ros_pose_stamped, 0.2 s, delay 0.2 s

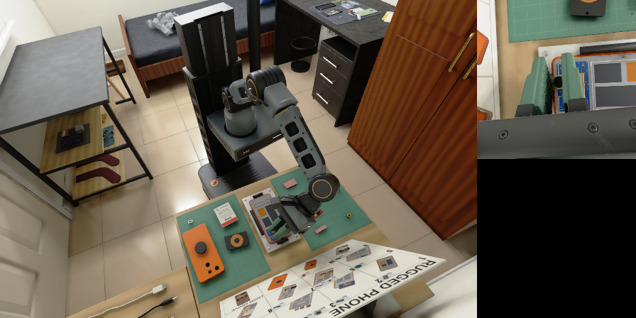R 606 -196 60, -5 -73 -69, -100 8 0, 14. Base. Camera 825 -391 749, -58 27 -77, 51 86 -8
pose: {position: {x: 0.6059, y: -0.1962, z: 0.0604}, orientation: {x: 0.624, y: -0.673, z: 0.270, w: 0.291}}
gripper: {position: 0.0138}
base: {forward: 0.0000, left: 0.0000, turn_left: 0.000}

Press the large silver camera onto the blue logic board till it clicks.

pose: {position: {x: 0.6062, y: -0.1706, z: 0.0445}, orientation: {x: 0.597, y: -0.697, z: 0.258, w: 0.301}}
gripper: {position: 0.0000}
base: {forward: 0.0002, left: 0.0000, turn_left: 0.000}
